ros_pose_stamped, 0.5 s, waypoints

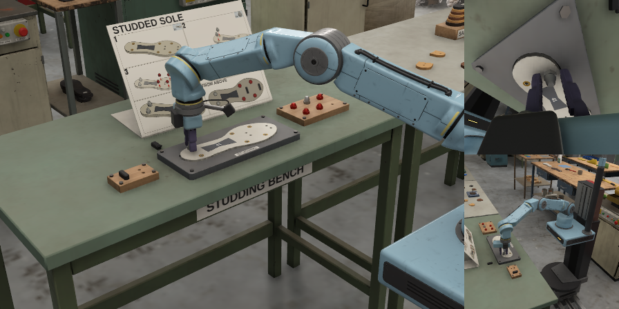R 702 282 919, 0 0 -100, 95 -31 0, 26. Base. Camera -480 1065 1608, 71 -54 -45, -62 -79 -3
pose: {position: {x: 0.7017, y: 0.2824, z: 0.9186}, orientation: {x: 0.810, y: 0.586, z: -0.001, w: 0.000}}
gripper: {position: 0.0257}
base: {forward: 0.0000, left: 0.0000, turn_left: 0.000}

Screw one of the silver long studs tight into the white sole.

pose: {position: {x: 0.7064, y: 0.2739, z: 0.9188}, orientation: {x: 0.498, y: 0.867, z: -0.002, w: 0.002}}
gripper: {position: 0.0000}
base: {forward: 0.0000, left: 0.0001, turn_left: 0.000}
